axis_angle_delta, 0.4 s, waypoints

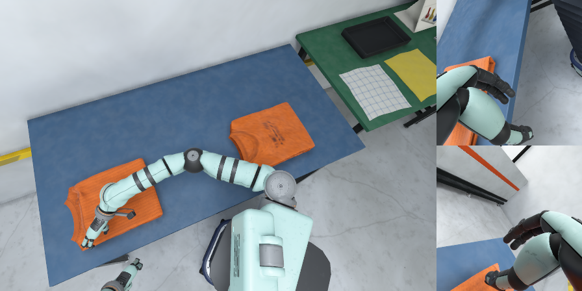R 614 171 903, 7 34 -94, 18 92 35, 44, tips 13 11 104, 18 67 105, 3 68 105. L 434 220 904, -1 15 -99, -8 99 15, 44, tips 13 -11 104, 18 -67 105, 3 -68 105. Base. Camera 260 42 1821, 12 -39 -91, -91 -41 6

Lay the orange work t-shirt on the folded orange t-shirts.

right position: 3.1 -11.4 0.6; rotation: -0.63 0.20 -0.75 7.4; gripper: 4.5; thumb: 0.0 -0.1 0.0; index: 0.0 0.2 0.0; middle: 0.0 0.2 0.0
left position: 1.8 -2.1 1.3; rotation: -0.12 -0.08 0.99 19.6; gripper: 4.5; thumb: 0.0 0.1 0.0; index: 0.0 -0.1 0.0; middle: 0.0 -0.2 0.0
base: 0.0 0.0 0.0
